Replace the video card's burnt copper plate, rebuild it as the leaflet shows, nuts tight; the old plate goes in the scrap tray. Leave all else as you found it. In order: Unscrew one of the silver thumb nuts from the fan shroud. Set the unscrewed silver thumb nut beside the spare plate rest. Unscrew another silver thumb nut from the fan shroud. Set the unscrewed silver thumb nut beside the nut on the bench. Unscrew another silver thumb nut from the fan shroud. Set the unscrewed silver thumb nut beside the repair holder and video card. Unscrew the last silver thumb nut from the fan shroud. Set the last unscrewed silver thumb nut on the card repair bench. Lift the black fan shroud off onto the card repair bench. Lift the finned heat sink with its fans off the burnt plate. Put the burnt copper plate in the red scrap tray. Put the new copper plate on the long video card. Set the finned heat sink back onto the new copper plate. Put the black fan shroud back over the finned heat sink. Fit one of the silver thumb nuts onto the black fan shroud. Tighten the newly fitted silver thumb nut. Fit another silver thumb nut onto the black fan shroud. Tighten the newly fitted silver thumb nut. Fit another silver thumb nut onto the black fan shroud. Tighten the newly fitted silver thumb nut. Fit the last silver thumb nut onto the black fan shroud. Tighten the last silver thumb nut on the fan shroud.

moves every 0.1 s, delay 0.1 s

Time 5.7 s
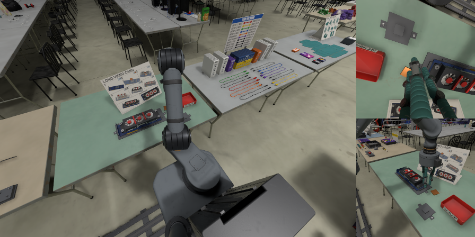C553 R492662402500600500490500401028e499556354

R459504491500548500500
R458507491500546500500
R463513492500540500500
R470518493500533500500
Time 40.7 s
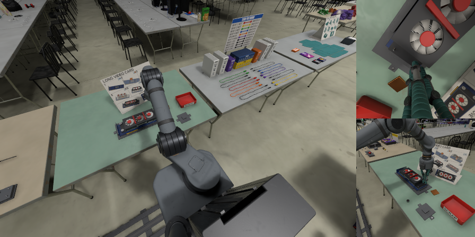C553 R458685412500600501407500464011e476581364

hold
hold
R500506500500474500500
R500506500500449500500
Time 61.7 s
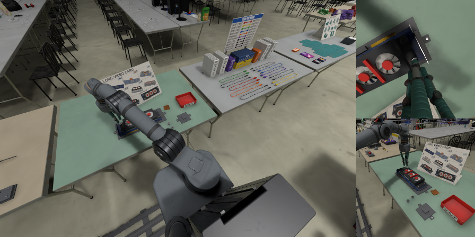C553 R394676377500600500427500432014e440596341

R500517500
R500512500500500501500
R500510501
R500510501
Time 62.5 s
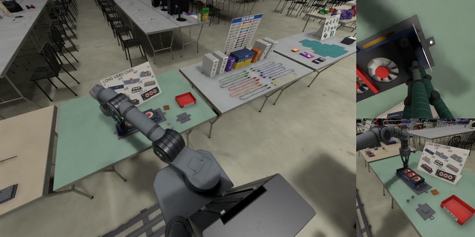C553 R393685378499600501438500422011e439599343

R500514501499440499500
R500514500500439500500
R500513500500439500500
R500512500499439499500
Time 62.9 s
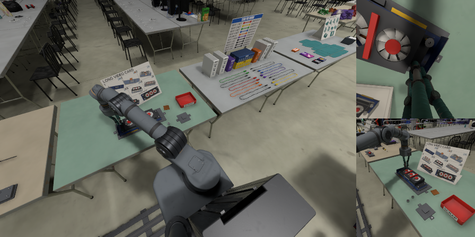C553 R393685378499600501520501402011e440599344

R500511501499439499500
R501509501500439500500
R501508501500439500500
R501508501499439499500
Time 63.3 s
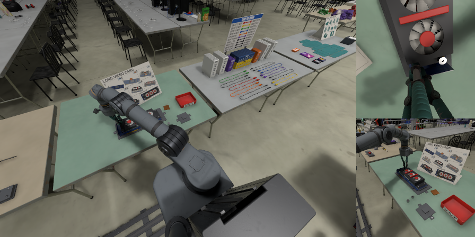C553 R393685378499600501589501455011e441600345

R501507501499440499500
R501507502500440500500
R501507502500439500500
R501507502500439500500
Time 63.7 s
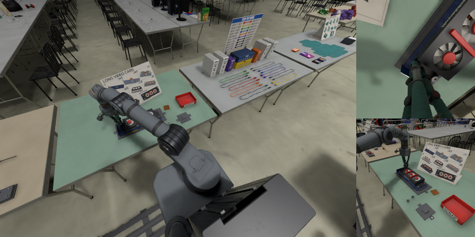C553 R394685377499600500591500541011e441600345

R501508502500439500500
R500508502500439500500
R500507502500440499500
R500507502500440499500
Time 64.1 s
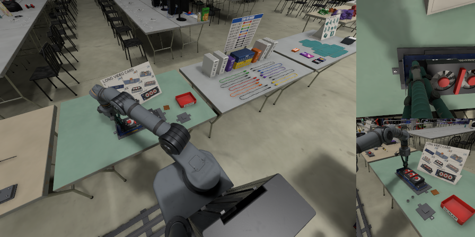C553 R394685377499600500524500597011e442600345

R500508502500440500500
R500508502500439500500
R500507502500439500500
R499507502500439500500
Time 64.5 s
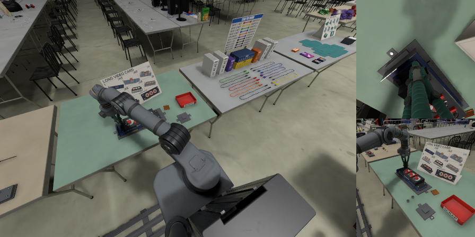C553 R394685377499600500440500580011e442601345

R499507502500439500500
R499507502500439500500
R499507502500443500500
R499502501501464500500
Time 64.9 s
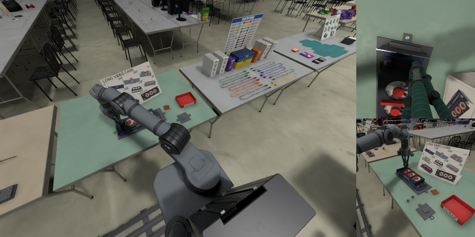C553 R394685377500600500400500502011e442602346

R499498501501491500500
R499497501500522500500
R500497501500547500500
R500499500500558500500
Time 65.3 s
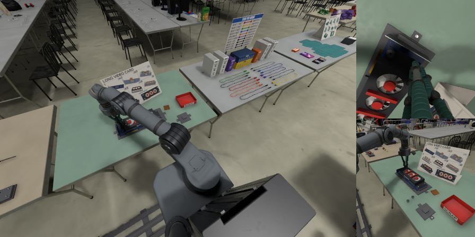C553 R394684377500600500401500486011e443600345

R500500499500560500500e501501501
R500500500500560499500
R500500500500559499500
R500500500500559500500
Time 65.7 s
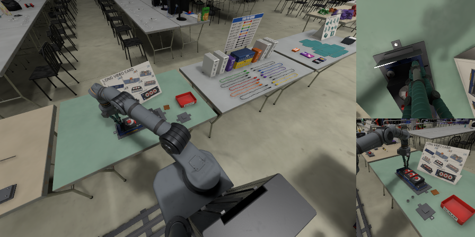C553 R394683377500600500426500567011e442600345

R500501499500560500500
R501500501500560500500
R500500500500559500500
R500500500500559500500
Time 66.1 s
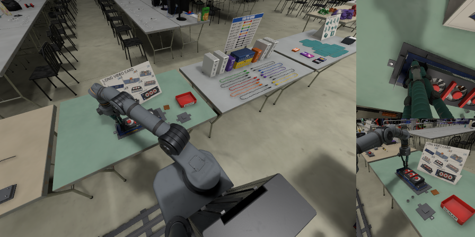C553 R394683377500600500506500600011e442599345

R499500500500560500500
R500500500500560500500e500501502
R500500500500559499500
R500500501500560499500
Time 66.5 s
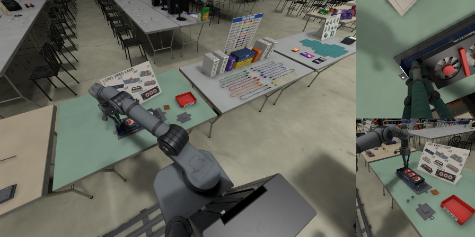C553 R394683377500600500581500559011e442599345

R499500500500560500500
R499501499501560500500
R500500500501559500500
R500500500500559500500
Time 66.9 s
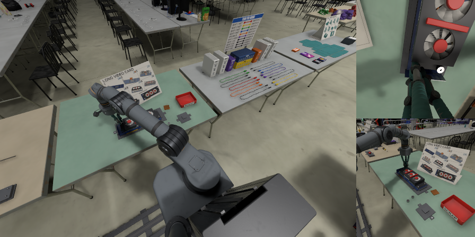C553 R394683377500600500596500473011e442599344

R500500501500560500500
R499500500500559499500
R500500500500559499500
R500500500500559500500
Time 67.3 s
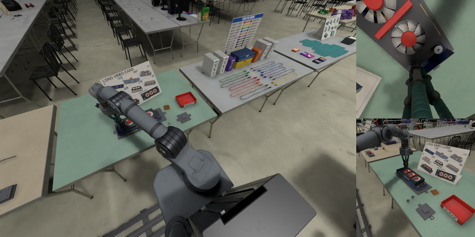C553 R394683377500600500540500408011e441598343

R500500500501560500500
R500500500501560499500
R500501499500555499500e498502499
R500505500500535500500
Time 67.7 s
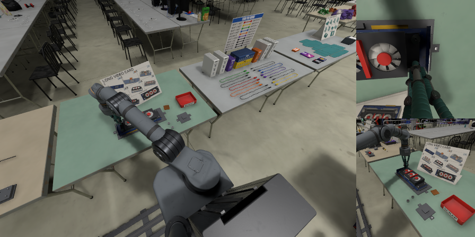C553 R394683377500600500453500412011e440598341

R500508501
R500506500
R500506500
hold
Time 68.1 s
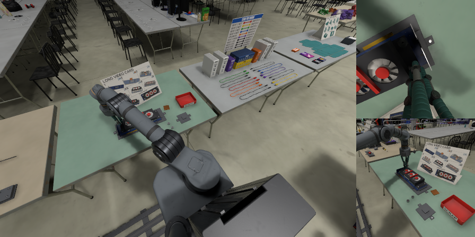C553 R394685378499600500428500430011e439599342

hold
R500506500500475499500
R500506500500450499500
R500506500499439500500
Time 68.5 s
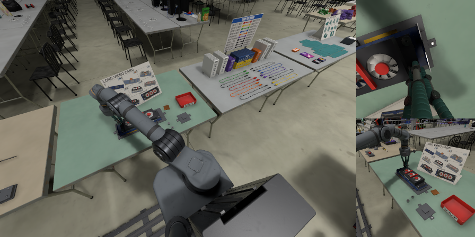C553 R394685378500600501447500415011e439599342

R500506500499439500500
R501506500500439500500
R501506500500439500500
R501506501499439500500
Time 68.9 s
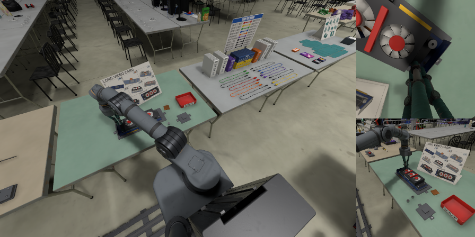C553 R394685378499600501533501406011e440599343

R501506501499438500500
R501506501500438500500
R501506501500439500500
R501506502500439500500
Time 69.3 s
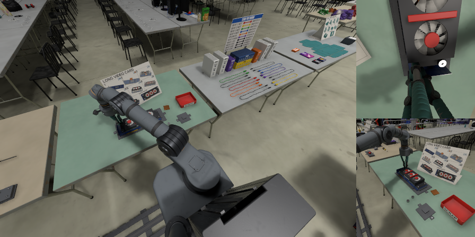C553 R394685377499600500594501467011e441600344

R501506502500439500500
R501506502500438500500
R501506503500439500500
R501506503500439500500
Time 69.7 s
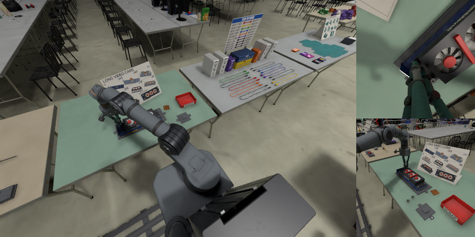C553 R394685377499600500585500553010e442600345

R500506503500438500500
R500506503500439500500
R500506503500439500500
R500506502500438500500
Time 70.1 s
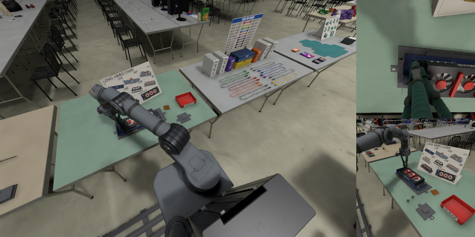C553 R394685377499600500512500599011e442600345

R499506502500439500500
R499506502500439500500
R499506502500438500500
R499506502500438500500
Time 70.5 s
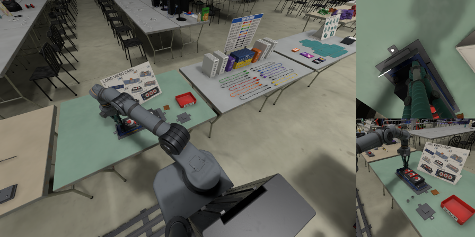C553 R394685377500600500429500571010e442601345

R499506501500439500500
R499506501500439501500
R499505501500443501500
R499501501500464500500
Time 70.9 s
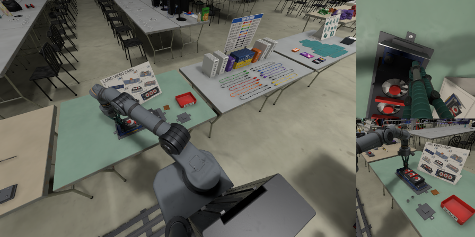C553 R394685378499600500401499490010e442601346

R499497500500490499500
R499497500501521500500
R500497500501547500500
R501499501500558500500
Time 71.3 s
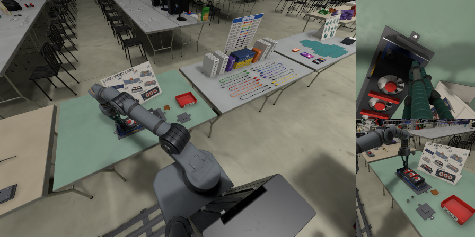C553 R394684377500600500400500493011e443600345

R500501500500560500500e501503502
R500501500500560499500
R500500500500559500500
R500499499500559500500
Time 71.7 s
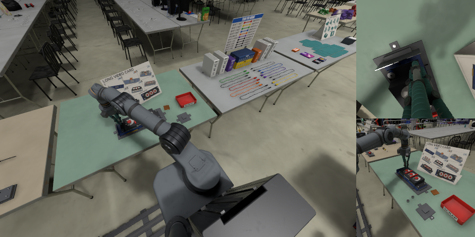C553 R394684377500600500432500574011e443601345

R500500500500560500500
R500500501500560500500
R500500500500560500500
R500500500500560500500
